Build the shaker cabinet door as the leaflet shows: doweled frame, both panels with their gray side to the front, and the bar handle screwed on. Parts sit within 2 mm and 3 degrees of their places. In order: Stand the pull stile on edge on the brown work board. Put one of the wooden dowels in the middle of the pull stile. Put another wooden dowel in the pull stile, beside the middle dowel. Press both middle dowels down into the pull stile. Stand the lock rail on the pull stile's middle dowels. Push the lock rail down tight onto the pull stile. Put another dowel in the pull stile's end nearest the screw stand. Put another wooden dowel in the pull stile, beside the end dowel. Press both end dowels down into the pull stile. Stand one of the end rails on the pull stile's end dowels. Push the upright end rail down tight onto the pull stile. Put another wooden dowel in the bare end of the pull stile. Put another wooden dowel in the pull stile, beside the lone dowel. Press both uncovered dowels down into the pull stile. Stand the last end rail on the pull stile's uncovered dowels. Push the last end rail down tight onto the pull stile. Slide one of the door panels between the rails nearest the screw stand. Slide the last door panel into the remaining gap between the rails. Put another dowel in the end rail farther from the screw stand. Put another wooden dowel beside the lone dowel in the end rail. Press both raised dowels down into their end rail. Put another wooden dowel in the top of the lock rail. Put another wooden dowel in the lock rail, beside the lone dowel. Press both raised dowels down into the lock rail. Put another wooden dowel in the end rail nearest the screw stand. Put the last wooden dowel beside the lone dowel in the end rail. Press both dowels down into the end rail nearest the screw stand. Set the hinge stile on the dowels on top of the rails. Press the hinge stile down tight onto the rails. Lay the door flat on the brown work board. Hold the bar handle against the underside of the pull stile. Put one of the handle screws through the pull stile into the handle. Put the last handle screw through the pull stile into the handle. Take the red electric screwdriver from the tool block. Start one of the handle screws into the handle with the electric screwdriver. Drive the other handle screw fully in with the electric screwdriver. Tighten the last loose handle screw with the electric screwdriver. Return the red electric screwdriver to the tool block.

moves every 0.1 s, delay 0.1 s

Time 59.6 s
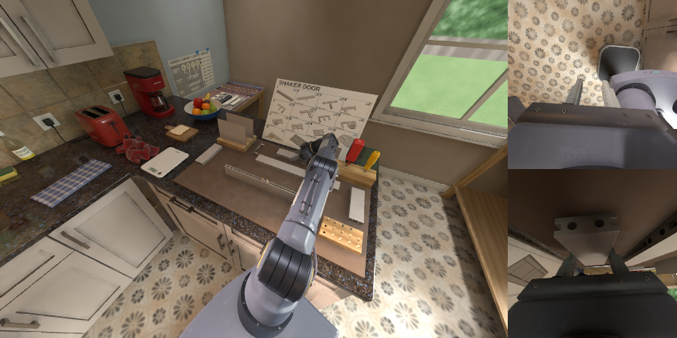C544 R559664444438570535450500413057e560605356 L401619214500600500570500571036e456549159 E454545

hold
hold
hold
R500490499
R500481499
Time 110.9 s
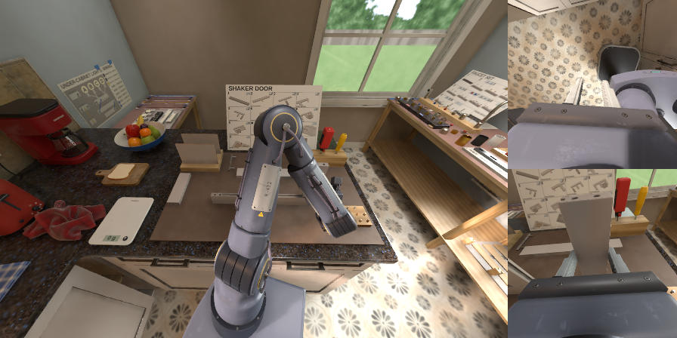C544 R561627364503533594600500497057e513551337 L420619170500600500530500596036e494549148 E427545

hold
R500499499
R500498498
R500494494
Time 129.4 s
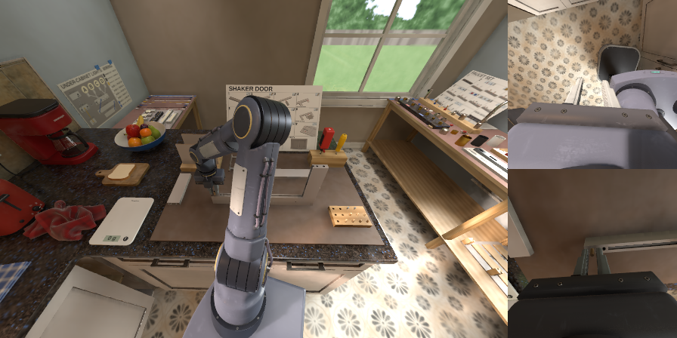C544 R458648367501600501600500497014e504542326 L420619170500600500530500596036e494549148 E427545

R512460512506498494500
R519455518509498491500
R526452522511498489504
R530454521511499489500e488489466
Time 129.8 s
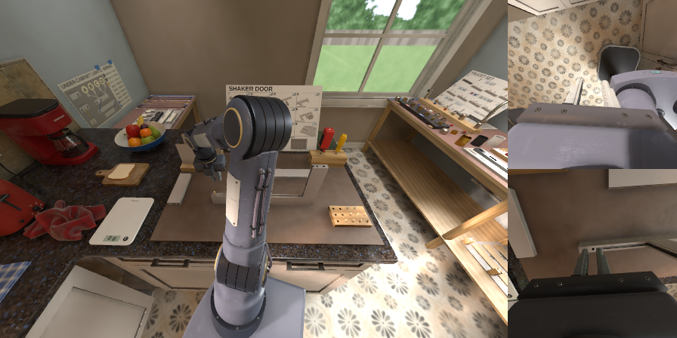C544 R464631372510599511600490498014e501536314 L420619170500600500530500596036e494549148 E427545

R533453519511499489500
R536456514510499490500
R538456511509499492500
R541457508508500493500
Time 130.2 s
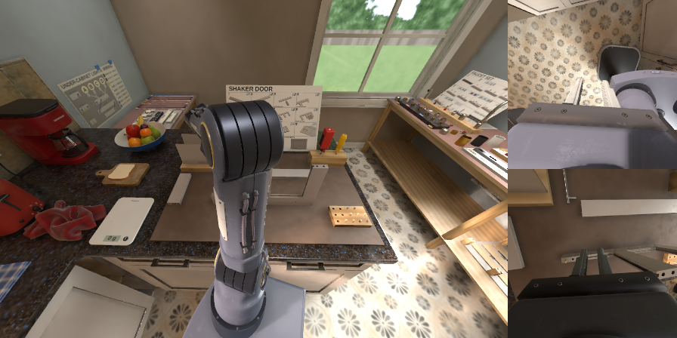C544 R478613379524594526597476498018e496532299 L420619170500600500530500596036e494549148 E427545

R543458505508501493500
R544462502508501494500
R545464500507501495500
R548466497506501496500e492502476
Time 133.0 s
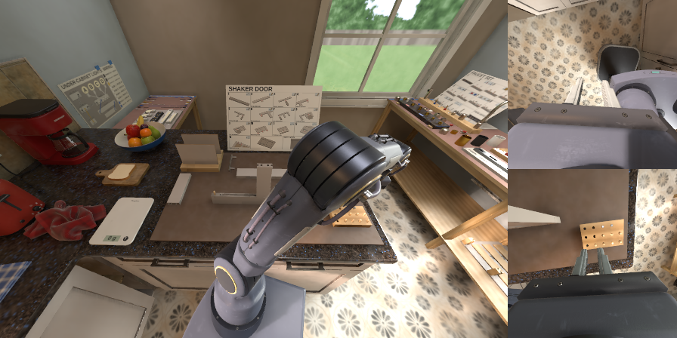C544 R591628342508599513600493494018e526538293 L420619170500600500530500596036e494549148 E427545

R509551489491499505500
R507547490493499504500
R505538493495499503500
R501528497
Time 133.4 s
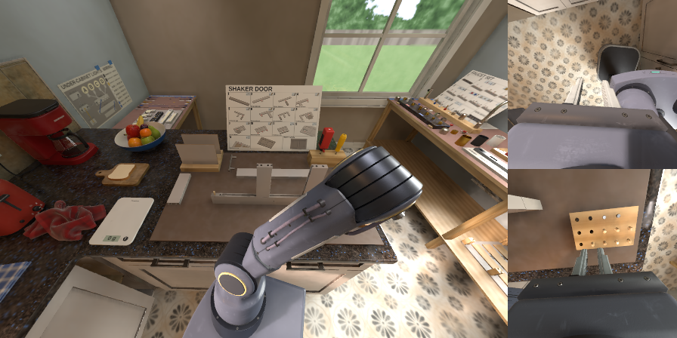C544 R595649338500600501600500496018e543548293 L420619170500600500530500596036e494549148 E427545

R500516499
hold
R499500500
hold
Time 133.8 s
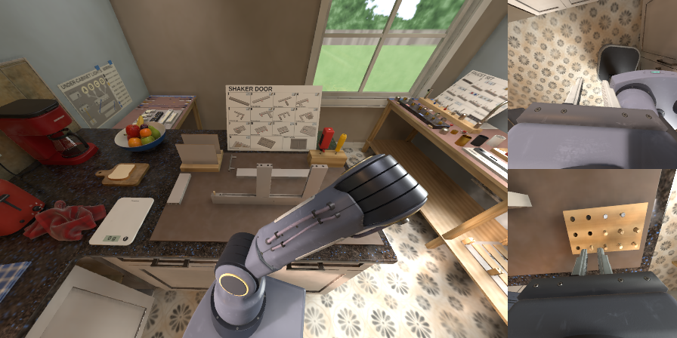C544 R595655337500600500600500497018e548552293 L420619170500600500530500596036e494549148 E427545

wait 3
R498499500
hold
R498499501
hold
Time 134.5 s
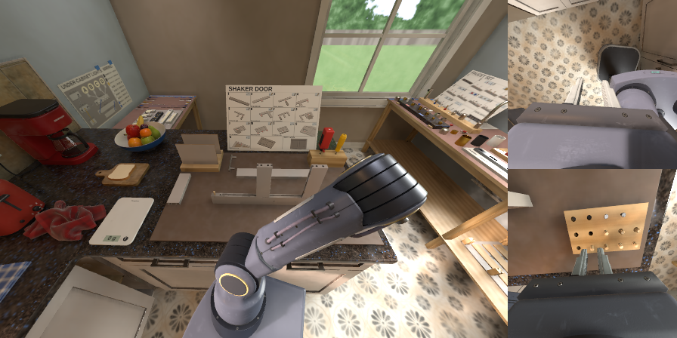C544 R595655337500600500600500497018e547552293 L420619170500600500530500596036e494549148 E427545

R499499500
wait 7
R499505500
R499510501
R499513501
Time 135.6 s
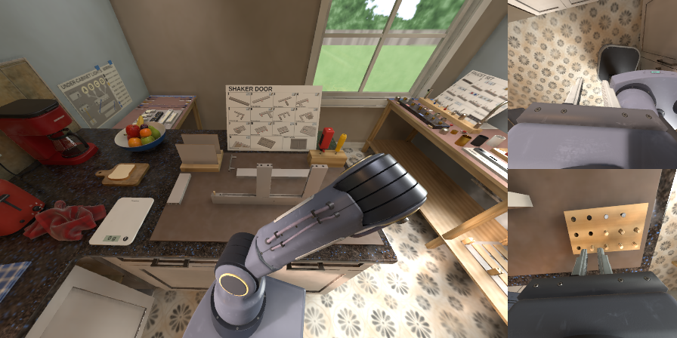C544 R595655337500600500600500497018e548552294 L420619170500600500530500596036e494549148 E427545

R499511500
R499507499
hold
hold
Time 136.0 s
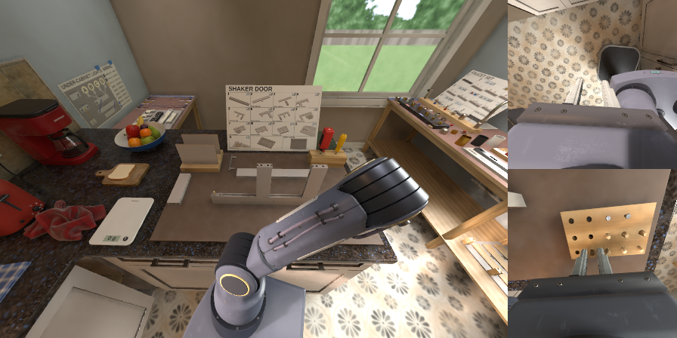C544 R595660337500600500600500497018e550554294 L420619170500600500530500596036e494549148 E427545

R499499500500500499482
Re497498504
hold
hold
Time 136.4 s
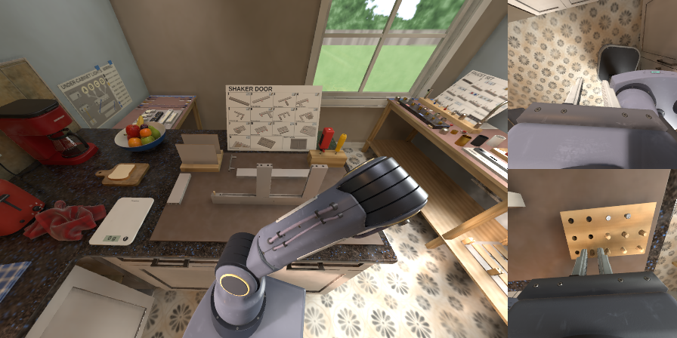C544 R595660337500600500600500497018e549554294 L420619170500600500530500596036e494549148 E427545

R499500500
hold
hold
hold
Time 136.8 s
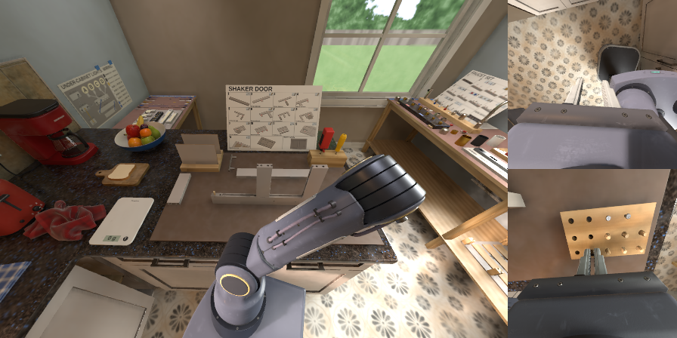C544 R595660337500600500600500497006e549553295 L420619170500600500530500596036e494549148 E427545

hold
hold
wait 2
R499491500
R498483500
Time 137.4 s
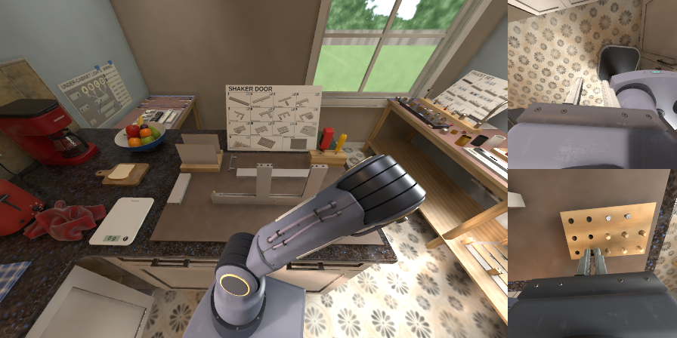C544 R595660337500600500600500497006e549553295 L420619170500600500530500596036e494549148 E427545

R493475500501500500500
R485473499502500500500
R469479498504500499500
R453486497505500499500
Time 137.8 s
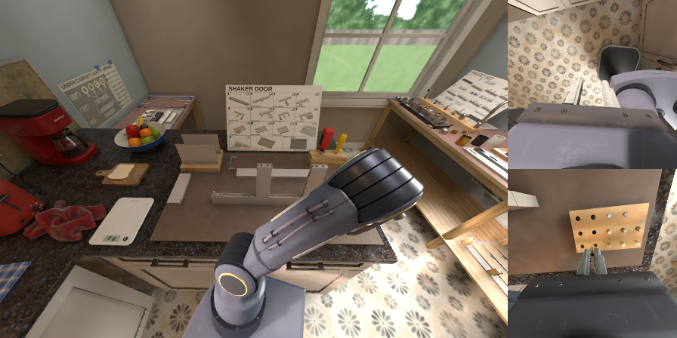C544 R592651337501600501600499497006e543548293 L420619170500600500530500596036e494549148 E427545

R443490495505500500500
R442490495504500501500e448476503
R446491496502500503500
R451492496501500503500
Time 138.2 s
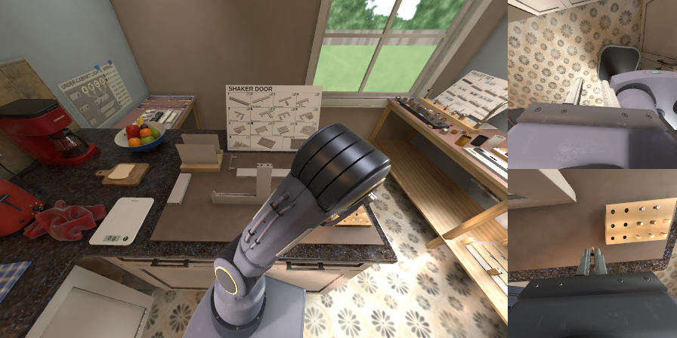C544 R571646336502600508600498496006e524537293 L420619170500600500530500596036e494549148 E427545

R454493497501499504500e469491489
R453492497501499504500e482494471
R451490498500500504500e488496462
R447489498500500504500e487498462
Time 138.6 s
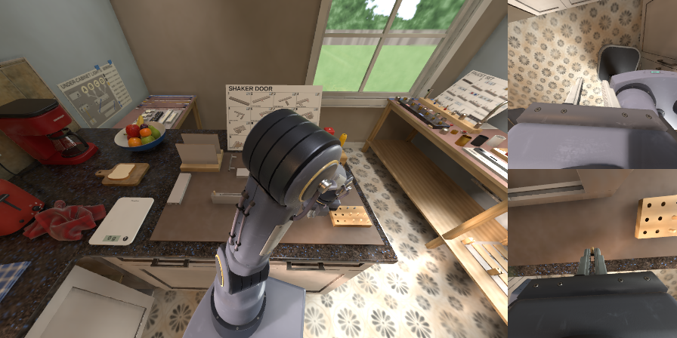C544 R552643335497600509600503497006e510533289 L420619170500600500530500596036e494549148 E427545

R443489499499499505500
R441489501499499505500
R441490502498500505500
R442491504498500505500
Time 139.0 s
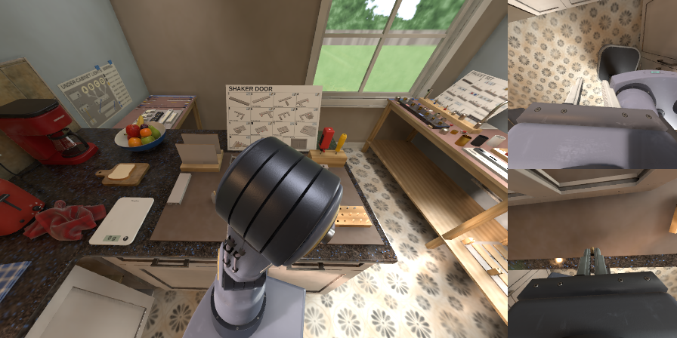C544 R529639334492599508600508497006e505533275 L420619170500600500530500596036e494549148 E427545

R442491506498500505500
R441492509498499504500
R442493511498499504500
R442494516497500503500
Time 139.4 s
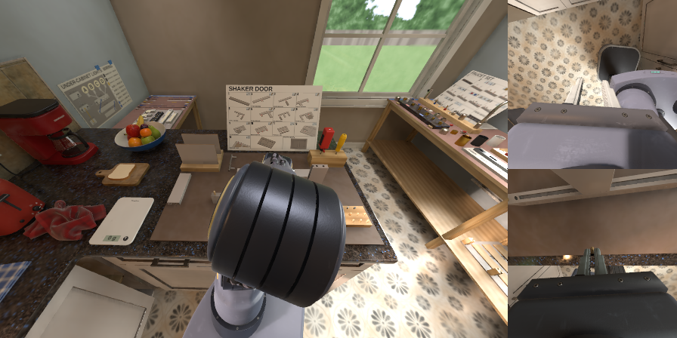C544 R505635337487599505599513497006e504533270 L420619170500600500530500596036e494549148 E427545

R445496520
R448499526498500500500
R449502531498500498500
R455506536499500496500
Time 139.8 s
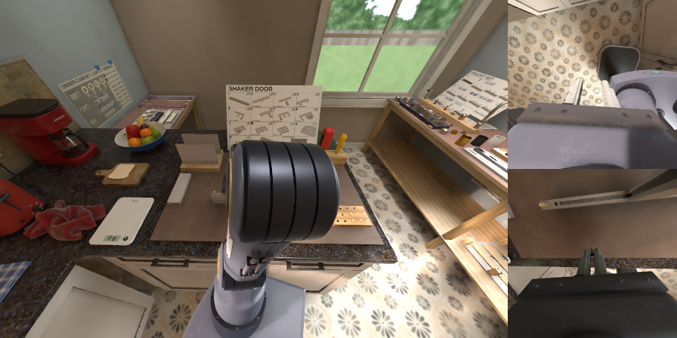C544 R482634344486599501599514497006e505532281 L420619170500600500530500596036e494549148 E427545

R460509541500500494500
R470513541501500493500
R478516539501500492500
R488517525501500495500
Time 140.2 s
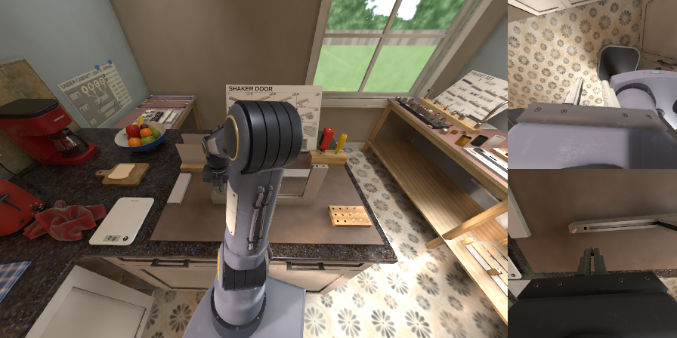C544 R467638360495600499600505496006e503534306 L420619170500600500530500596036e494549148 E427545

R495517511501500498500
R500510502
hold
hold
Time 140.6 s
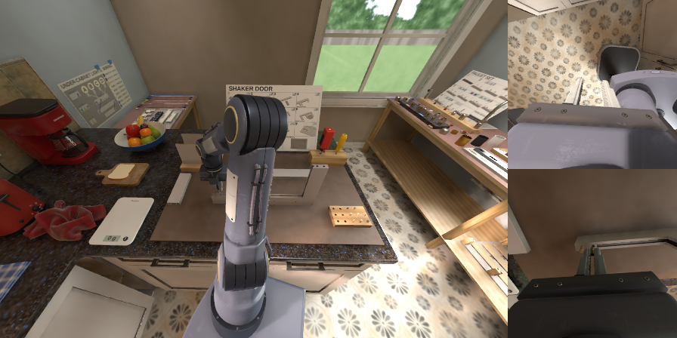C544 R463645366500600500600500496006e501537318 L420619170500600500530500596036e494549148 E427545

hold
R500500500
hold
hold
hold
hold
hold
hold
R501500499
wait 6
R501503500501500499500
R501507499
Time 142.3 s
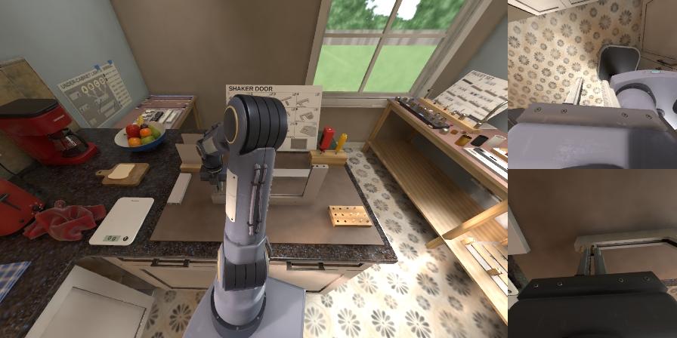C544 R464645366500600500600500496006e501537318 L420619170500600500530500596036e494549148 E427545

R501510499501500499500
R500510500501500500510
R500508500500500500508
R500507500
